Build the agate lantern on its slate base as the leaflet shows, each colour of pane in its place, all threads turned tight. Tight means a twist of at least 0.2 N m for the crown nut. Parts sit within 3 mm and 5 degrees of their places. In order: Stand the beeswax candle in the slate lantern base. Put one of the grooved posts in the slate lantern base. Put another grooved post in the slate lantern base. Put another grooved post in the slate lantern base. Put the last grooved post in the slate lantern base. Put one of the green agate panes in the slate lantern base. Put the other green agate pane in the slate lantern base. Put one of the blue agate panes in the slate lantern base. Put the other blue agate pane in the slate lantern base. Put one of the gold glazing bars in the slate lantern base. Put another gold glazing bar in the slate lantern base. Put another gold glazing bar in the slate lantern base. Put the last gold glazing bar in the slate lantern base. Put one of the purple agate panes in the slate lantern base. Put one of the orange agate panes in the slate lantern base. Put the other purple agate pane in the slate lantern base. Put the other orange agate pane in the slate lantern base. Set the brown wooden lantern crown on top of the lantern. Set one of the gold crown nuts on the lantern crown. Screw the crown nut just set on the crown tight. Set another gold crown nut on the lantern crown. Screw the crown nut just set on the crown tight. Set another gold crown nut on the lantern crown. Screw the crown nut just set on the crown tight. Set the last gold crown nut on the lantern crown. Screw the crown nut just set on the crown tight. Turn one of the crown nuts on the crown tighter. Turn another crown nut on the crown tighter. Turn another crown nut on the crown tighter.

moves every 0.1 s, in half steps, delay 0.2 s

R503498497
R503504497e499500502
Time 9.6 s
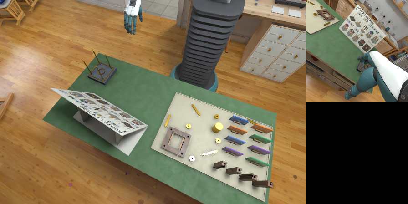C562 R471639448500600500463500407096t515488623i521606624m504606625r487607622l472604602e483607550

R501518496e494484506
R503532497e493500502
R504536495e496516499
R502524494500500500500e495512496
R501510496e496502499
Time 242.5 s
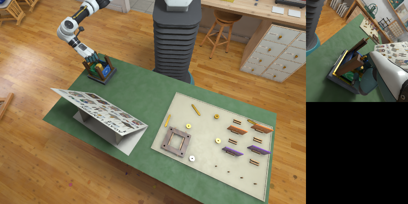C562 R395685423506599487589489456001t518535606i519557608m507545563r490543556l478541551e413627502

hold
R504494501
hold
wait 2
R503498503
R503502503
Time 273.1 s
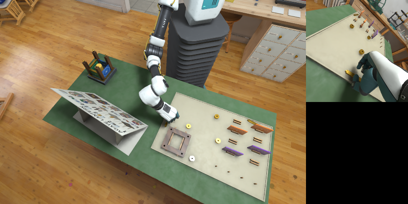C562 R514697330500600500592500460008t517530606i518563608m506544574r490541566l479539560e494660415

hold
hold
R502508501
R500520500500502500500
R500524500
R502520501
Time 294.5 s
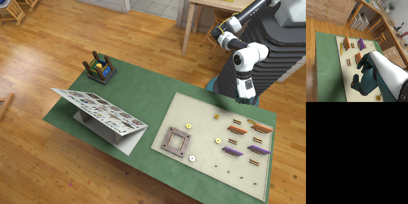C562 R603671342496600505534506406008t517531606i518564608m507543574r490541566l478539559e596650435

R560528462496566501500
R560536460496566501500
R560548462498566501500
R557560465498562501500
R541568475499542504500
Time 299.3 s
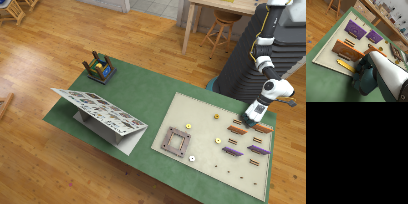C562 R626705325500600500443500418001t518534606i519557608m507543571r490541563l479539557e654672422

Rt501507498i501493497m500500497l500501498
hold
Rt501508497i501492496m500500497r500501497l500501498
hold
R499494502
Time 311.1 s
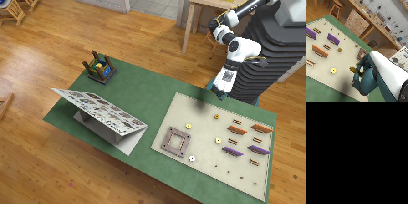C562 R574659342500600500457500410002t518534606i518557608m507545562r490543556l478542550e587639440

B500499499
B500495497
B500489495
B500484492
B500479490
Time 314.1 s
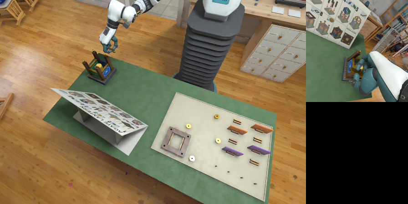C562 R431659421500600500426500433002t517534606i520557608m507545562r490543556l478542551e481639506

B501493496
hold
hold
hold
hold
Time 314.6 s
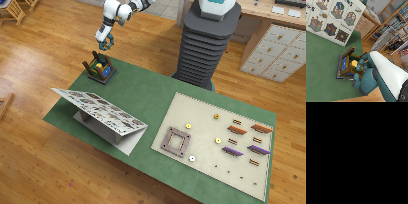C562 R426659426500600500424500434002t517534606i520557608m507545562r490543556l478542551e476639511

hold
R482492499503484505500
R461488496503466509500
R442492497504454514500
R436504497503448518500
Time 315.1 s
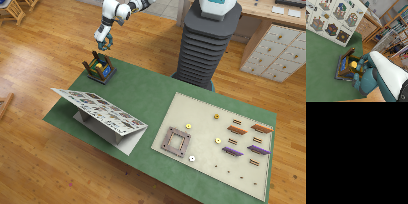C562 R423659425498600501430499429002t517534606i520557608m507545562r490543556l478542551e476639510

R455526497500462513500
R482546499500482506500
R498546499
R502534501
R504514501
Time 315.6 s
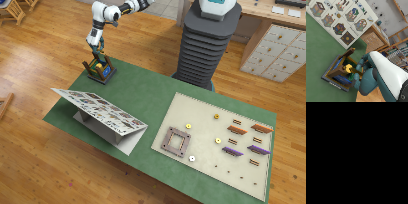C562 R411666425489599501456496411002t517534606i520557608m507545562r490543556l478542551e475637507

R504502501t501507497
hold
hold
R502496499499504502500
R502494499499508502500
R504496499499510502500
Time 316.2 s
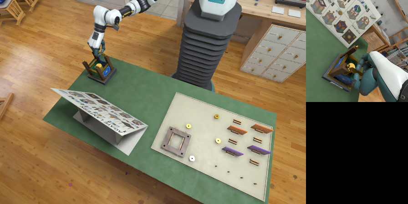C562 R411669425488599501455495411002t517534606i520557608m507545562r490543556l478542551e476640507

R504496501499510502500
R504496501
hold
hold
R502496501499500502500
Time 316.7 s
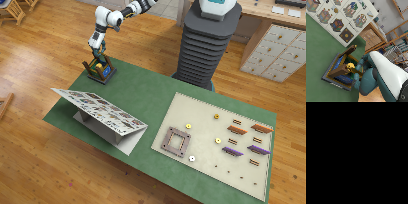C562 R411669425487599501449494414002t517534606i520557608m507545562r490543556l478542551e477641507

R504498501501500504500
R504502501500502506500t502507497i500493495
R504504499
R504504499
R504500499
R504500499499500498500
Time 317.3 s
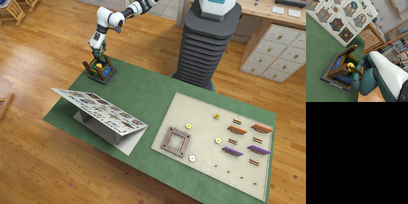C562 R411670424484599501449493415002t518534606i518557608m507545562r490543556l478542551e478642507

R504500499496500493500
R502502501495500490500
R499504502496500493500
R502496501501500502500
hold
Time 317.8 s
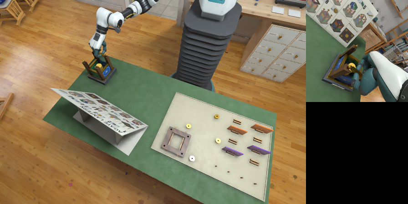C562 R412671424488599499448493415002t519534606i519557607m507545562r490543556l478542551e478642508

hold
hold
hold
hold
R504488501500498500500
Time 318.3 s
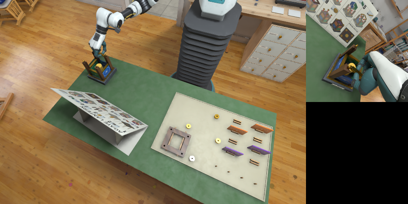C562 R412671424487599499448493415001t519534606i519557607m507545562r490543556l478542551e478642508

R504482501
R502484501502496501500
R502492501503494503500
R504496501503492503500
R504496501503492505500
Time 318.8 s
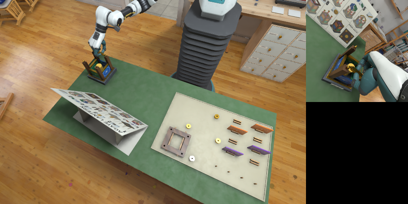C562 R412669424487599499450493414001t519534606i519557607m507545562r490543556l478542551e477641508

R502494501503492505500
R502496501505494504500
R502496501505494504500
R504496501503494505500
R504494501503492505500
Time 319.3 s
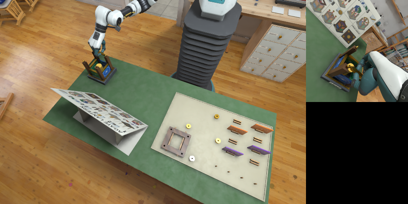C562 R411669424484599502456494410001t519534606i519557607m507545562r490543556l478542551e477641507

R504494501503494505500
R502496501501496502500
hold
hold
hold
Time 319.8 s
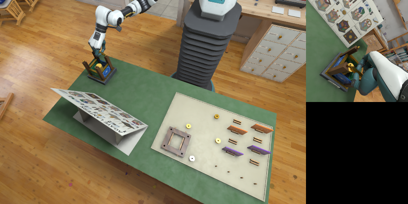C562 R411669425480598503461495408001t519534606i519557607m507545562r490543556l478542551e477641507

R502496501495498496500t499506497
R502496501491494495500
R501496502493496496500
hold
hold
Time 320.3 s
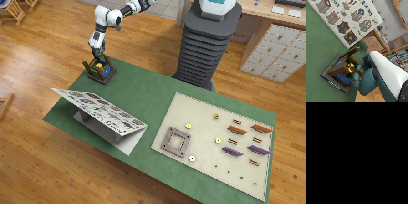C562 R411669424482598500463493407001t518534606i519557607m507545562r490543556l478542551e476639509

R504496499
hold
R504496499498504499500
R504494501498510499500
R504494501498508499500
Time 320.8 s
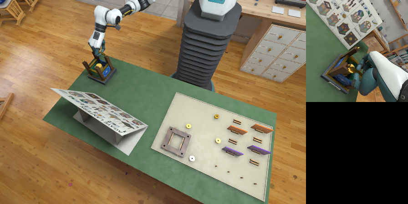C562 R411669424483599498463492407001t518534606i519557607m507545562r490543556l478542551e476638510

hold
hold
hold
R502500501
R502502501498500501500
R502504501
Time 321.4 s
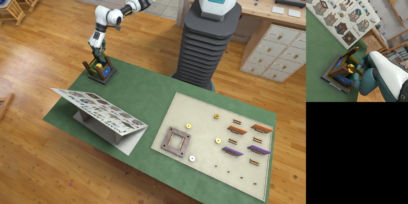C562 R412669424484599498459491409001t518534606i519557607m507545562r490543556l478542551e476639510

R502504501
R504502499
R507500498
R505498497499498498500
R502498499497498495500
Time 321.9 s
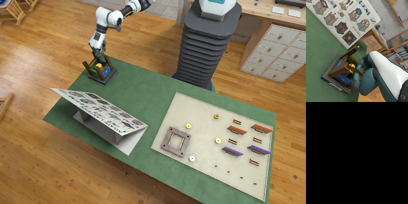C562 R411671424483599497459490409001t518534606i519557607m507545562r490543556l478542551e477639511

R504498501497502497500
R503498503499506498500
R504498501501500498500
R502496499500496500500
R502498499498498499500
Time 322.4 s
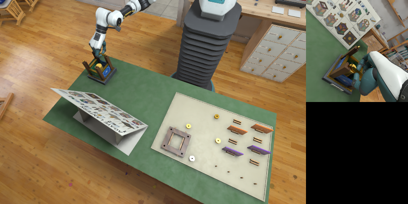C562 R412671424486599495458490410001t518535606i519557607m507545562r490543556l478542551e477639511

R504498501498504499500
R503498503499504498500
R502498501499500496500
R502498501499498498500
R502498501
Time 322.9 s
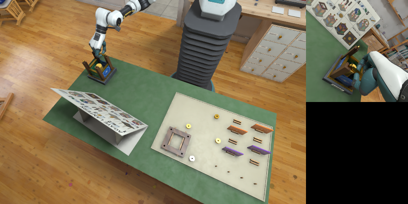C562 R412672424488599494457490410001t518535606i519557607m507545562r490543556l478542551e476639511

hold
R502496501500500500500
hold
R504500499503500505500
R504504499503500511500
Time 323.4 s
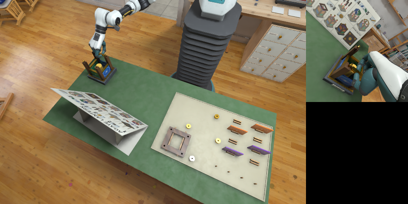C562 R412672424489599494458490410001t518535606i519557607m507545562r490543556l478542551e476639511

R504508501504500514500
R504506501505500512500
R504502499
hold
R504496501499500502500
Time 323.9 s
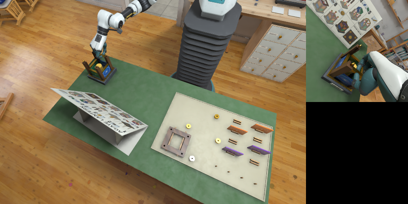C562 R412674424481598496459489410001t518535606i519557607m507545562r490543556l478542551e478641511

R504496501
hold
hold
R504512499501500498500
R504526499501500496500
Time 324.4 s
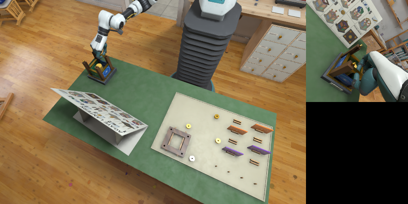C562 R412674424480598497459488409001t518535606i519557607m507545562r490543556l478542551e478642511

R504532501498500499500
R504532501493500504500
R504528501488500507500
R504522501488500507500
R504510501493500504500
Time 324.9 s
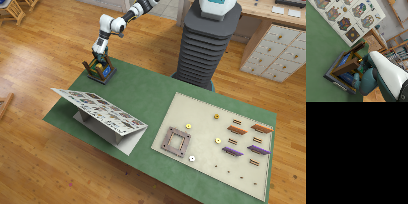C562 R412681424480598495459487410001t517535606i519557607m507545562r490543556l478542551e480645511

R504502501
hold
hold
hold
R504502501
